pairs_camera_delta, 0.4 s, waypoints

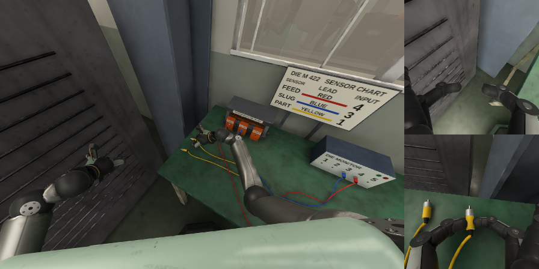R -51 31 868, -67 12 73, 39 -79 48, 7, tips 0 -16 128, 23 103 129, 0 9 131, -23 101 131. L -408 109 622, -13 -16 98, 99 -2 13, 31, tips 0 25 129, 23 -102 129, 0 -24 131, -23 -103 129. Base. Camera 719, 0 -63 -77

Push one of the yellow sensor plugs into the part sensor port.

R: position x=+89 y=-12 z=-45 rotation rx=-0.2 ry=+15.5 rz=+18.4 grip=-7 thumb thumb_x=+0 thumb_y=+18 thumb_z=-12 index index_x=+0 index_y=+1 index_z=-1 middle middle_x=+0 middle_y=-29 middle_z=-25 ring ring_x=+0 ring_y=+1 ring_z=-1 | L: position x=+0 y=+0 z=+0 rotation rx=+0.0 ry=-0.1 rz=+0.0 grip=+1 thumb thumb_x=+0 thumb_y=+0 thumb_z=+0 index index_x=+0 index_y=+0 index_z=+0 middle middle_x=+0 middle_y=+0 middle_z=+0 ring ring_x=+0 ring_y=+0 ring_z=+0 | base forward=+0 left=+0 turn_left=+0.0
